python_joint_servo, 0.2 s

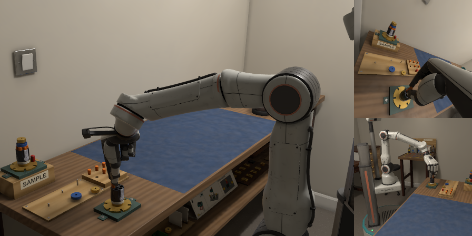R joints 33 -4 115 -51 52 49, 461 -358 116, 0 -4 -100, 27 -96 3, 0, tips 21 52 176, 23 81 178, 10 64 89, -15 61 79, -31 59 72. Torso joints 337. Base. Camera 380 789 703, -9 -94 -33, -100 8 3
arm.servo_j([0.580, -0.068, 2.006, -0.884, 0.902, 0.848])
arm.gripper.move(0.000)
arm.move_thumb(0.021, 0.052, 0.176)
arm.move_index(0.023, 0.081, 0.178)
arm.move_middle(0.010, 0.064, 0.089)
arm.move_ring(-0.015, 0.061, 0.079)
arm.move_little(-0.031, 0.059, 0.072)
torso.move(0.337)
base.move(0.000, 0.000, 0.000)

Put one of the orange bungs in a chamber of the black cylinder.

arm.servo_j([0.580, -0.064, 2.011, -0.887, 0.894, 0.858])
arm.move_thumb(0.021, 0.059, 0.174)
arm.move_index(0.024, 0.076, 0.176)
arm.move_middle(0.009, 0.064, 0.089)
arm.move_ring(-0.015, 0.062, 0.079)
